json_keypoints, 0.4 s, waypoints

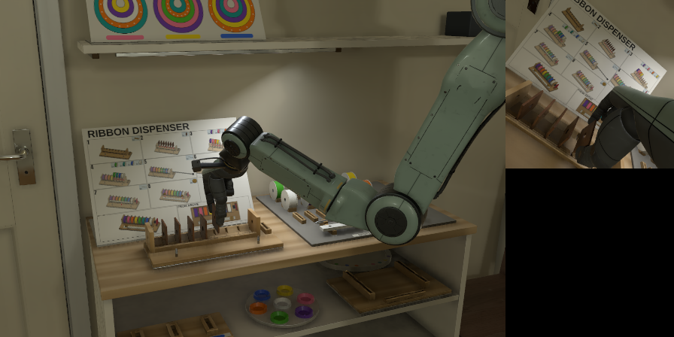R 657 164 84, 10 -4 -99, 94 -32 10, 28, tips 20 24 149, 19 88 150, 8 54 76, -13 51 67. Base. Camera -320 851 542, 74 -61 -28, -64 -77 0
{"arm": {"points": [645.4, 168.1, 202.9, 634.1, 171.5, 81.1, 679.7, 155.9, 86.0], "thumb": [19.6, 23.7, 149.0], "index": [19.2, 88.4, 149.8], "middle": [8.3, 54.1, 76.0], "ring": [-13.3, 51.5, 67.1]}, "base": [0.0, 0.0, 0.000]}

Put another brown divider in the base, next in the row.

{"arm": {"points": [644.7, 166.8, 198.7, 640.9, 167.9, 77.6, 672.4, 157.2, 81.1], "thumb": [20.5, 36.4, 147.0], "index": [20.9, 75.5, 147.8], "middle": [8.3, 53.3, 75.8], "ring": [-13.3, 50.7, 67.6]}, "base": [0.0, 0.0, -0.001]}
